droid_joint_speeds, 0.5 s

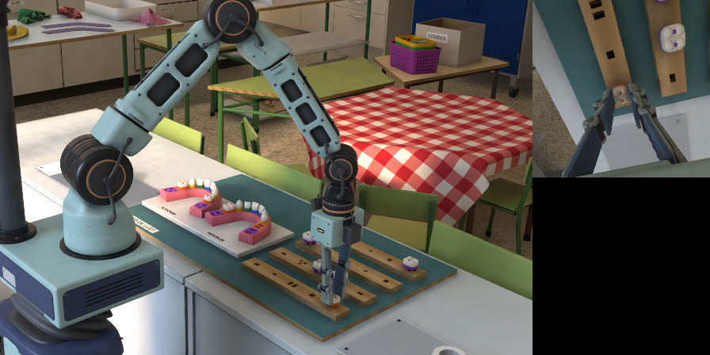R joints 12 40 -20 110 23 34 -137, 434 -226 61, -1 -1 -100, 100 -1 -1, 24. Torso joints 332. Base. Camera -650 -1184 882, 63 68 -37, 74 -67 2

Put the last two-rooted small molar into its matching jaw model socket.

[-0.09, -0.16, -0.09, 0.01, -0.07, 0.15, 0.16, 0.87, 0.000, 0.000, 0.000, 0.000]
